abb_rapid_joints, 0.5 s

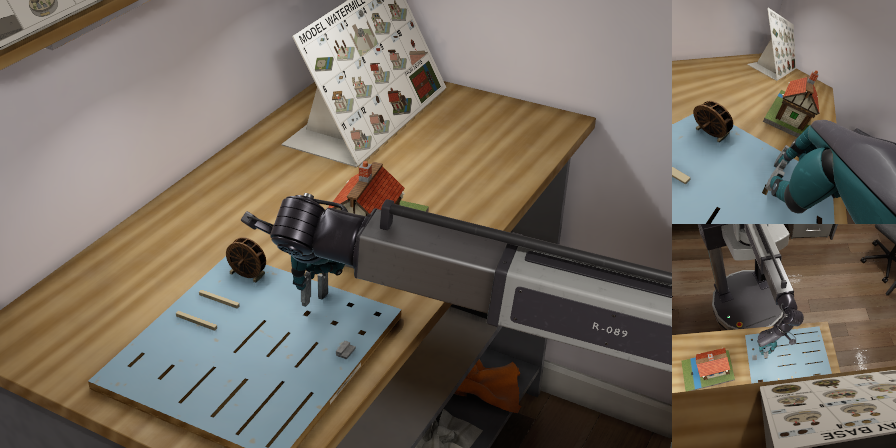R joints 7 93 175 -38 -87 103, 726 -207 940, 23 -6 -97, -28 -96 0, 0, tips 15 35 121, 16 67 123, 7 32 72, -8 29 66, -17 31 57. Torso joints 592. Base. Camera 345 1084 1954, 20 -80 -56, -97 -24 -2
MoveAbsJ [7.4,93.5,174.7,-38.4,-87.3,103.2], vmax, fine, tool0;
g_MoveTo 0.0;
Set_thumb [15.4,35.1,121.4];
Set_index [16.4,66.7,122.7];
Set_middle [6.9,32.1,72.0];
Set_ring [-8.0,28.5,65.6];
Set_little [-16.6,31.3,56.8];
Set_torso [592.1];
Set_base [0.0,0.0,0.0];

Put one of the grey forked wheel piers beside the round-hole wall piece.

MoveAbsJ [9.6,95.0,171.5,-37.7,-83.2,95.8], vmax, fine, tool0;
Set_thumb [17.4,50.5,115.7];
Set_index [18.2,50.2,118.8];
Set_middle [6.9,33.0,70.3];
Set_ring [-8.0,28.4,62.8];
Set_little [-16.2,31.4,57.5];
